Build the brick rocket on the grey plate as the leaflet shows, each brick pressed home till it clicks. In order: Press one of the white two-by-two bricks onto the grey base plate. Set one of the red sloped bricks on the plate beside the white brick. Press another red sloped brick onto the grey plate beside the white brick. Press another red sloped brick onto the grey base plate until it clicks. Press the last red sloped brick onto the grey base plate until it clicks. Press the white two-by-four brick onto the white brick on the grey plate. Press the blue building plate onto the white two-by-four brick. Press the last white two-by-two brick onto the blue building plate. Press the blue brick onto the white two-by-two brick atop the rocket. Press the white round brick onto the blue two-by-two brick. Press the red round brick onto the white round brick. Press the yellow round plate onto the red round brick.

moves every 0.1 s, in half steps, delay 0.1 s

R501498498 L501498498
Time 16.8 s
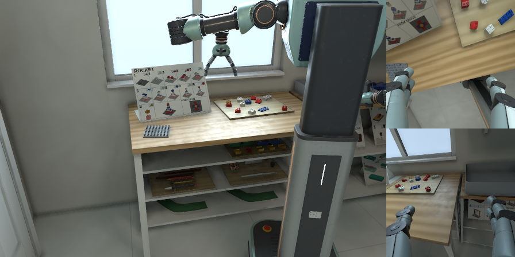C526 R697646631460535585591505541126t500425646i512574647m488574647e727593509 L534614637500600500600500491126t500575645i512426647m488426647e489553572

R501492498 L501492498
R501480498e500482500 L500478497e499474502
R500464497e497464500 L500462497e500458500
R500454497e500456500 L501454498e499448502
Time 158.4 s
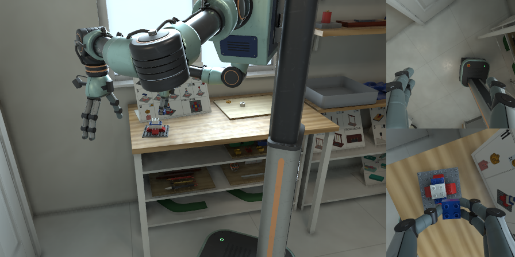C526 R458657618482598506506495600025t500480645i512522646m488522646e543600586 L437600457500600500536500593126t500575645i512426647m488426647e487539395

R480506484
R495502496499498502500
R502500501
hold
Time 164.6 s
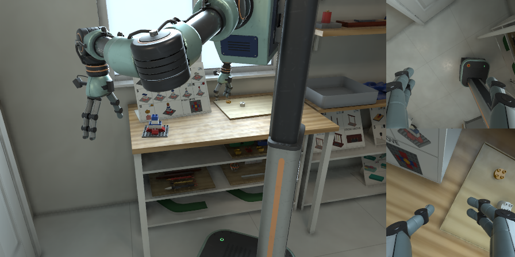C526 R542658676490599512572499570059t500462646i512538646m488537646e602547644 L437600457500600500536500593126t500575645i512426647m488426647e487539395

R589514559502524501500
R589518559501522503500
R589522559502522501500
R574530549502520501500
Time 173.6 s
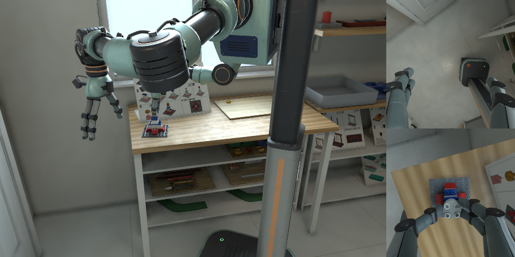C526 R451657614484599503499497600026t500478645i512521646m488522646e535598584 L437600457500600500536500593126t500575645i512426647m488426647e487539395

R504498500t500492500i500508500m500508500
Rt500490500i500509500m500509500
Rt500493500i500506500m500506500
Ri500503500
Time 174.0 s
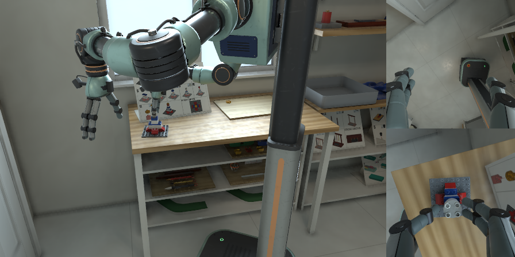C526 R452657613484599503499497600039t500472645i512528646m488528646e536598584 L437600457500600500536500593126t500575645i512426647m488426647e487539395

R501496503t500496500i500504500m500504500
R501478503t500493500i500507500m500507500
R507460505499500502500
R527464525497494508500
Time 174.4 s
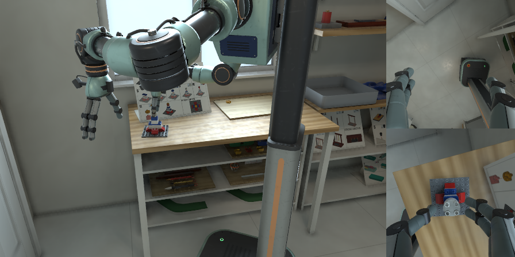C526 R452655614484599503499497600051t500466645i512533646m488534646e535598584 L437600457500600500536500593126t500575645i512426647m488426647e487539395

R552476545496488511500
R576498547494484511500
R593516543495482507500
R601520537502488505500
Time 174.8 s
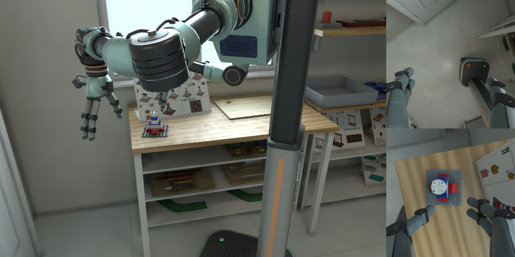C526 R464651622477597498489499599058t500462645i512537646m488537646e548601592 L437600457500600500536500593126t500575645i512426647m488426647e487539395

R598512536511496506500
R598508540516500504500
R594506545516502502500
R595508554513498500500
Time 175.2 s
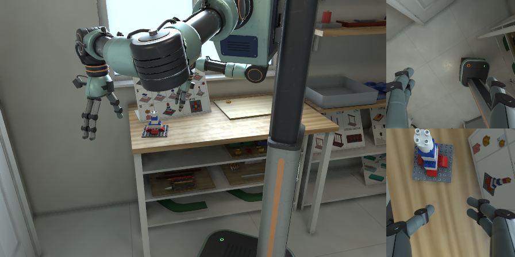C526 R485653631474596506486490599058t500462645i512537646m488537646e573600601 L437600457500600500536500593126t500575645i512426647m488426647e487539395

R590512561509494499500
R587514564505492498500
R586514562503492499500
R585512559500494500500
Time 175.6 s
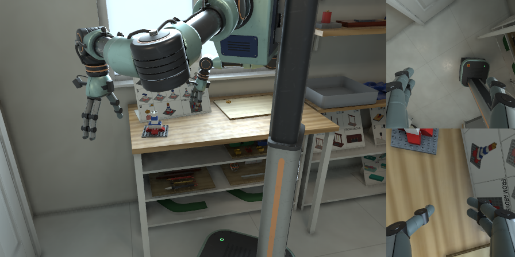C526 R504656644475596510482485597058t500462645i512537646m488537646e593587616 L437600457500600500536500593126t500575645i512426647m488426647e487539395

R589512559499494502500
R594512558496496505500
R593512555493500506500
R588510556493504508500
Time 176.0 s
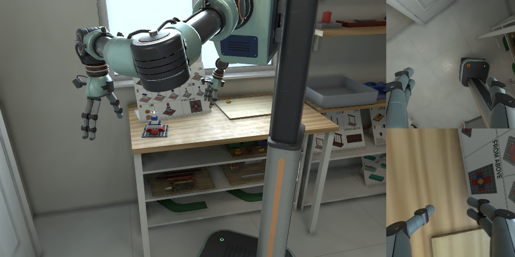C526 R521659656473596508478486597058t500462645i512537646m488537646e605565633 L437600457500600500536500593126t500575645i512426647m488426647e487539395

R587512558495506509500
R582512560497508508500
R578512561500510506500
R580514560500510504500
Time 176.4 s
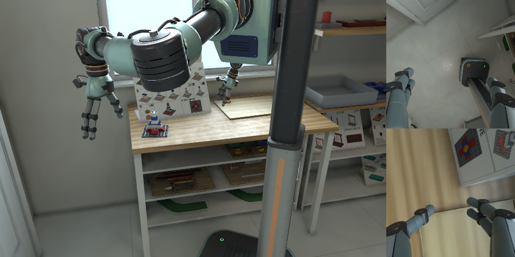C526 R540662668468595506483488598058t500462645i512537646m488537646e605546642 L437600457500600500536500593126t500575645i512426647m488426647e487539395

R584516555499512502500
R593518543496516499500
R599518526492518497500
R603516510489518496500
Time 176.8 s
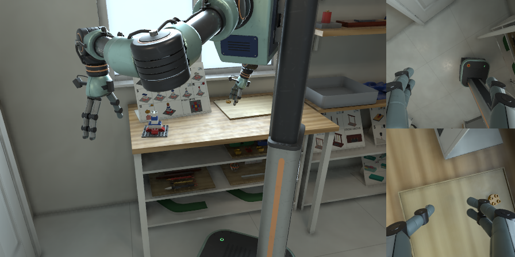C526 R561666681468594508495490599058t500462645i512537646m488537646e607545641 L437600457500600500536500593126t500575645i512426647m488426647e487539395

R605514498488518493500
R606506495486518491500
R606500495487516489500
R603496498488514487500
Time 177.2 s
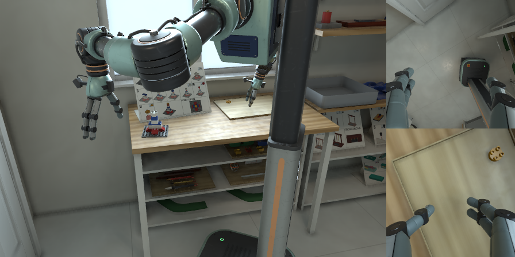C526 R581669682473596503507499600058t500462645i512537646m488537646e611546639 L437600457500600500536500593126t500575645i512426647m488426647e487539395

R605494498488512487500
R604492500490512486500
R607492499495510483500
R608496497498510482500
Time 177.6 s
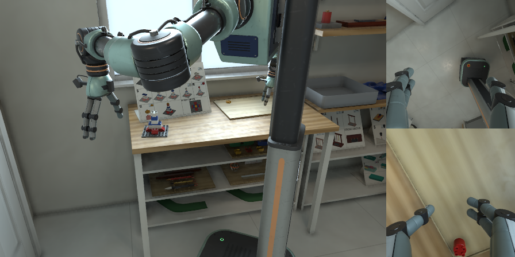C526 R607668682484599497518506598058t500462645i512537646m488537646e613546637 L437600457500600500536500593126t500575645i512426647m488426647e487539395

R604498496501508481500
R592502493502508482500
R584504491504506482500
R552502492504504489500
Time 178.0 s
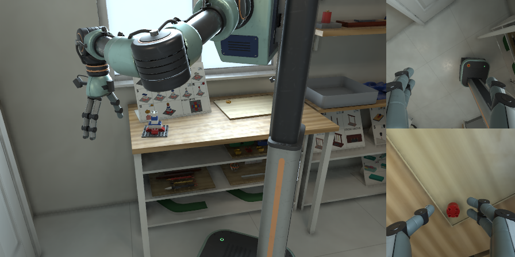C526 R629668681497600498524503597058t500462645i512537646m488537646e616548633 L438600457500600500536500593126t500575645i512426647m488426647e487539395

hold
hold
R500500500
hold
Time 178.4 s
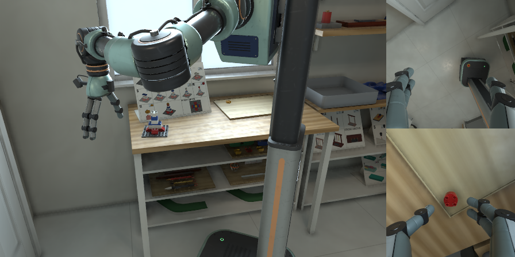C526 R633668680500600500525500597058t500462645i512537646m488537646e617549632 L438600457500600500536500593126t500575645i512426647m488426647e487539395

hold
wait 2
R499498497
hold
hold
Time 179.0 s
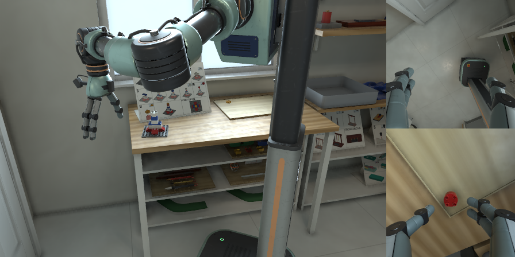C526 R633668680500600500525500597058t500462645i512537646m488537646e617549632 L438600457500600500536500593126t500575645i512426647m488426647e487539395

R497518501t500502500i500498500m500498500
R495538502502502501500t500505500i500495500m500495500
R496540500
R498532499t500504500i500495500m500495500
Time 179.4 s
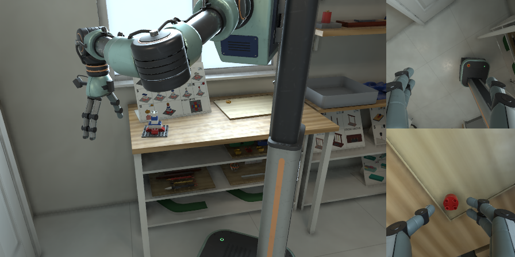C526 R633672680500600500526500597055t500464645i512535646m488536646e616555630 L438600457500600500536500593126t500575645i512426647m488426647e487539395

R498518499t500504500i500495500m500495500
Rt500504500i500495500m500495500
Rt500504500i500495500m500495500
Rt500504500i500495500m500495500
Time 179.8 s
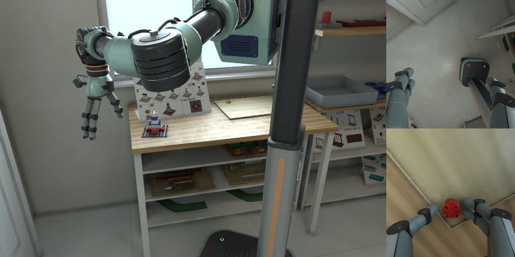C526 R632677680500600500526500597045t500468645i512530647m488530647e613562628 L437600457500600500536500593126t500575645i512426647m488426647e487539395

R502500501t500504500i500495500m500495500
Rt500504500i500495500m500495500
Rt500504500i500495500m500495500
Rt500504500i500495500m500495500
